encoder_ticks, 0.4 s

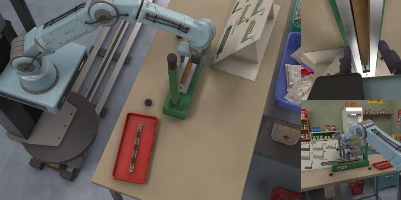R joints -26 51 -21 59 -8 86 72, 686 189 105, 0 1 -100, -100 0 0, 51. Torso joints 456. Base. Camera 823 -599 1329, -18 42 -89, 94 34 -3
1751,2624,1810,2721,1957,3030,2871,51,456,0,0,2048

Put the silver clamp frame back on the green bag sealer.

1751,2628,1810,2726,1961,3021,2875,42,457,0,0,2048
